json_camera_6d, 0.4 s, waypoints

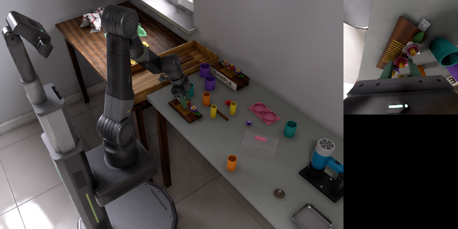R 73 -57 1547, 34 76 56, 35 -65 67, 41. Base. Camera 1068, -5 -73 -69
{"arm": {"position": [0.073, -0.057, 1.547], "rotation": [-0.875, 0.033, 0.483, 0.346, -0.655, 0.672], "gripper": 0.041}, "base": [0.000, 0.000, 0.000]}

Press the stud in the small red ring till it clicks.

{"arm": {"position": [0.073, -0.063, 1.543], "rotation": [-0.876, 0.033, 0.482, 0.345, -0.655, 0.673], "gripper": 0.056}, "base": [0.000, 0.000, 0.000]}
